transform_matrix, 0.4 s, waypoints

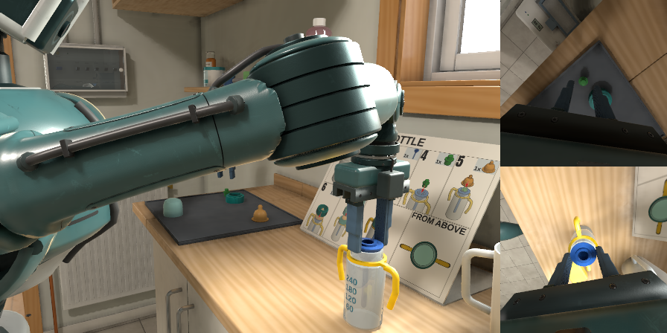R 534 -55 1017, 0 1 -100, 96 29 1, 45. L 440 702 963, 9 11 -99, 77 -64 0, 36. Base. Camera 230 -571 1244, 22 96 -19, 97 -22 0
right matrix: -0.288 0.958 0.003 0.534 0.958 0.288 0.009 -0.055 0.008 0.006 -1.000 1.017; gripper: 0.045
left matrix: 0.630 0.771 0.092 0.440 0.763 -0.637 0.107 0.702 0.141 0.003 -0.990 0.963; gripper: 0.036
base: 0.000 0.000 0.000

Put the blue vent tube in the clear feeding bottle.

right matrix: -0.288 0.958 0.004 0.534 0.958 0.288 0.010 -0.055 0.008 0.006 -1.000 1.017; gripper: 0.062
